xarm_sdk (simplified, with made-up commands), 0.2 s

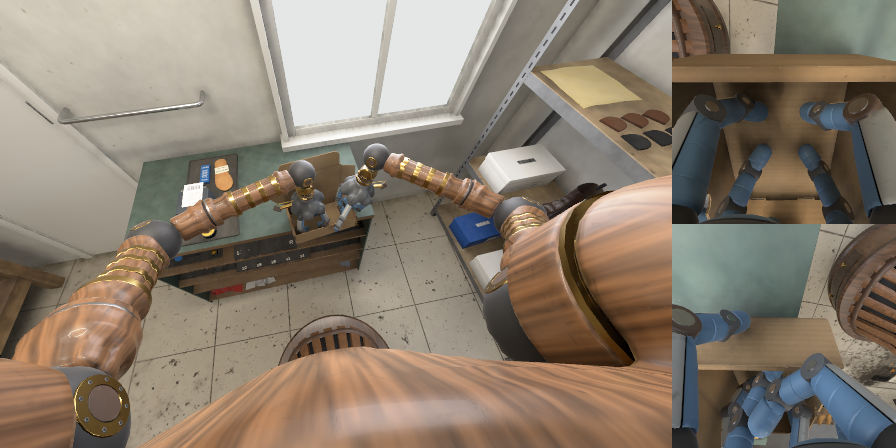R 591 -169 47, -3 31 -95, -79 57 21, 140, tips 0 -62 178, -26 0 113, 0 97 179, -11 0 177. L 597 -22 21, 1 0 -100, 61 79 1, 55, tips 0 38 179, 38 0 178, -2 -37 178, -39 0 179. Base. Camera 100 -16 840, 48 -11 -87, -22 -98 0
right.set_servo_cartesian([591.0, -168.7, 47.3, 167.4, 13.3, -128.6])
right.set_gripper_position(608)
right.move_thumb(0.0, -62.1, 178.3)
right.move_index(-25.6, 0.0, 113.4)
right.move_middle(-0.3, 97.3, 178.9)
right.move_ring(-10.6, 0.5, 177.2)
left.set_servo_cartesian([597.0, -22.1, 20.8, 179.7, 0.7, 142.1])
left.set_gripper_position(239)
left.move_thumb(0.0, 37.7, 178.9)
left.move_index(37.8, 0.3, 178.2)
left.move_middle(-1.7, -36.9, 178.4)
left.move_ring(-39.1, -0.5, 179.1)
base.move(0.0, 0.0, 0.0)

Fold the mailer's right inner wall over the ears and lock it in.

right.set_servo_cartesian([593.1, -167.9, 42.9, 174.3, 7.1, -127.4])
right.set_gripper_position(610)
right.move_thumb(0.0, -62.0, 179.2)
right.move_index(-25.7, 0.0, 114.1)
right.move_middle(-0.2, 97.5, 178.9)
right.move_ring(-11.6, -1.5, 179.2)
left.set_servo_cartesian([591.4, -21.8, 8.1, 180.4, -0.2, 142.0])
left.set_gripper_position(276)
left.move_thumb(0.0, 40.5, 179.8)
left.move_index(44.4, -1.5, 181.2)
left.move_middle(2.8, -43.6, 181.3)
left.move_ring(-39.1, -2.5, 180.1)
base.move(0.1, 0.0, 0.0)
